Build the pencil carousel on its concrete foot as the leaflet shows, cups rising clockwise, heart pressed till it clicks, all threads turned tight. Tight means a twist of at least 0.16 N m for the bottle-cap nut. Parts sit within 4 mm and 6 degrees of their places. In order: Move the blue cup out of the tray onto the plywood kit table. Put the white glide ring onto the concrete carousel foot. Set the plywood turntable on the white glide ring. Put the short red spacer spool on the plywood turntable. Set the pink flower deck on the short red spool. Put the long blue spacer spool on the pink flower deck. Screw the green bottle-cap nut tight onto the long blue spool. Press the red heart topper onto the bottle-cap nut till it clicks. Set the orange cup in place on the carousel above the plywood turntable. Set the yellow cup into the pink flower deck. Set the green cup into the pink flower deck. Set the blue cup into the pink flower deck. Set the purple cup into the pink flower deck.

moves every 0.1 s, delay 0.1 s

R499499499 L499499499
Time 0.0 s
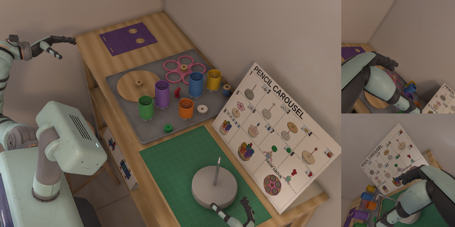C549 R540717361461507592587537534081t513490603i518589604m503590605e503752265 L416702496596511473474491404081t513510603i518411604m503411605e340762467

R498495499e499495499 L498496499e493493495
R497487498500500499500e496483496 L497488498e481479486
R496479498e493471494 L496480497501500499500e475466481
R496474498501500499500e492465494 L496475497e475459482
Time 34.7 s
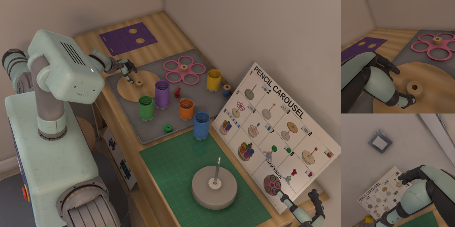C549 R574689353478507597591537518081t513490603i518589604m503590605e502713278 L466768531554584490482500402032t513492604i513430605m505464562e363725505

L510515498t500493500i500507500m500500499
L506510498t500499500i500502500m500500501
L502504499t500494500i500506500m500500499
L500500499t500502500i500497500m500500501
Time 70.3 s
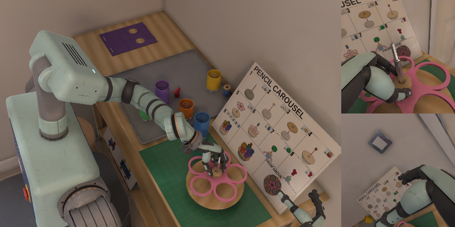C549 R574689352478507597591537518081t513490603i518589604m503590605e502713278 L539753408519584449405502468015t513480604i513442605m506462553e466737481

L499498500t500501500i500499500
Li500499500
Lt500502500i501499500
Lt500502500i500498500
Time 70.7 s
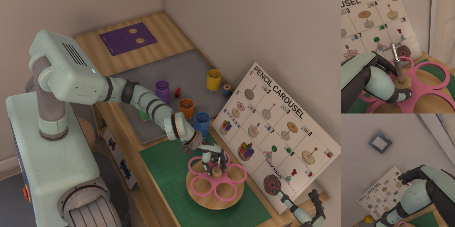C549 R574689352478507597591537518081t513490603i518589604m503590605e502713278 L540753408519584449405502468018t513482604i513440605m506462553e466737481

L498497501t500506500i500495500m500500501
L497493503t500509500i500491500m500501505
L497488507500499500500t500507500i500493500m500502506
L498480515500497500500i500496500m500501506
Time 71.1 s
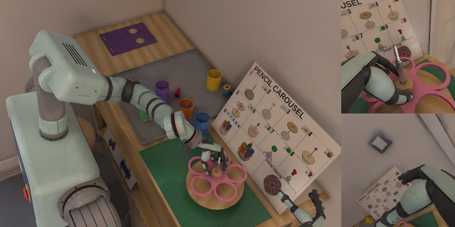C549 R574689352478507597591537518081t513490603i518589604m503590605e502713278 L539751409519584449405502468027t513488604i513434605m506463555e466737481

L500474523501494500500t500501500m500500505
L502472533501491500500
L504472541501488501500m500500503
L505475546502488502500
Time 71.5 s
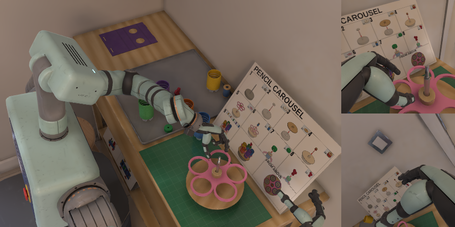C549 R574689352478507597591537518081t513490603i518589604m503590605e502713278 L541739423526585453411502455030t513490604i513431605m506464561e466730488

L505479548502489502500
L504483550502491501500
L503486552502493501500
L502489553502495501500
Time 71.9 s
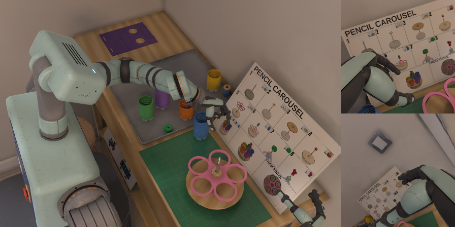C549 R574689352478507597591537518081t513490603i518589604m503590605e502713278 L544732445529586459418501443030t513490604i513431605m506464563e461724497

L502492553502497501500
L501495552502499502500
L501497553
L501499553502500501500
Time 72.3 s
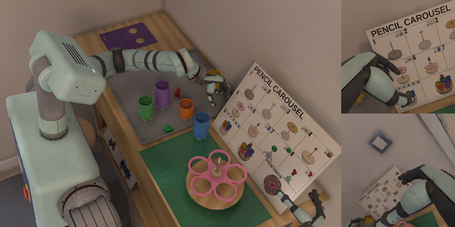C549 R574689352478507597591537518081t513490603i518589604m503590605e502713278 L546730469528588462419501442030t513490604i513431605m506464563e454721506

L501501553502501501500
L502502554502502501500
L503504553502502501500
L504507552501501501500
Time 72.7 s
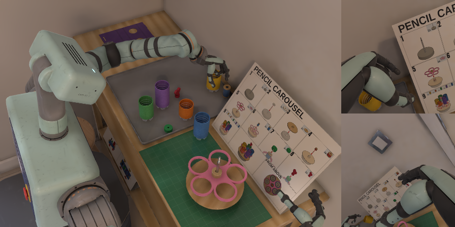C549 R574689352478507597591537518081t513490603i518589604m503590605e502713278 L547731490526589463418501443030t513490604i513431605m506464563e449720509

L505509552502501501500
L507513550502502501500
L509518547502502501500
L511526540
